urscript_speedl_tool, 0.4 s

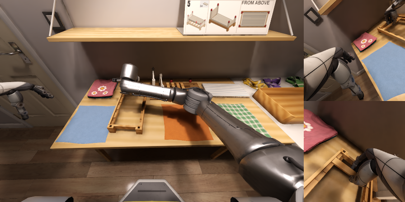R -121 456 553, 2 100 2, -1 -2 100, 17, tips 16 33 134, 25 67 135, 6 67 135, -11 66 131. L -492 328 297, 0 100 0, 0 0 -100, 104, tips 9 10 133, 25 -112 135, 6 -113 135, -11 -113 131. Base. Head 0 45. Camera 1287, 0 71 70, 100 0 0

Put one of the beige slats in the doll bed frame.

speedl(in_tool([0.001, 0.003, -0.014, -0.22, -0.05, 0.04]), a=5) # right
rq_move(249) # right
set_thumb([-0.003, 0.000, 0.000]) # right
set_index([0.000, 0.000, 0.000]) # right
set_middle([0.000, 0.000, 0.000]) # right
set_ring([0.000, 0.000, 0.000]) # right
speedl(in_tool([0.000, 0.000, 0.000, 0.00, 0.00, 0.00]), a=5) # left
rq_move(0) # left
set_thumb([0.000, 0.000, 0.000]) # left
set_index([0.000, 0.000, 0.000]) # left
set_middle([0.000, 0.000, 0.000]) # left
set_ring([0.000, 0.000, 0.000]) # left
set_base([0.000, 0.000, 0.000])
set_head([0.00, 0.00])
